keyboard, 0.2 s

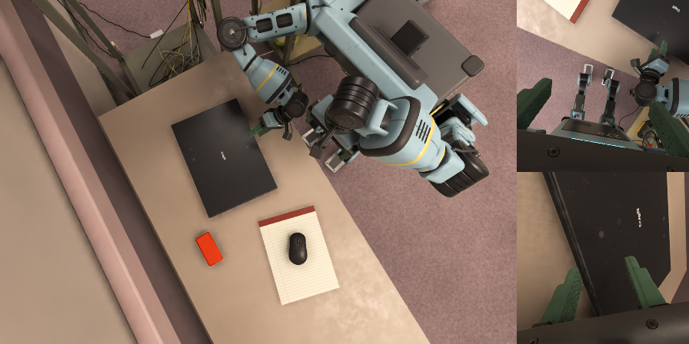R -7 1161 354, -68 68 -29, -62 -74 -26, 50. L 164 723 212, 0 100 0, -65 0 76, 110. Camera 1225, 0 98 17, 100 0 0

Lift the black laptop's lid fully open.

R> f14 w2
